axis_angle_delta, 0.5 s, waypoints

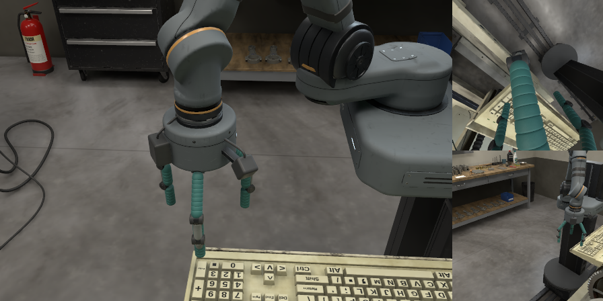R 401 226 62, 0 0 -100, 0 -100 0, 128. Camera 325 730 573, 7 -80 -59, -100 -7 -1

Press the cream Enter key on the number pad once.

position: 0.1 0.3 -3.4
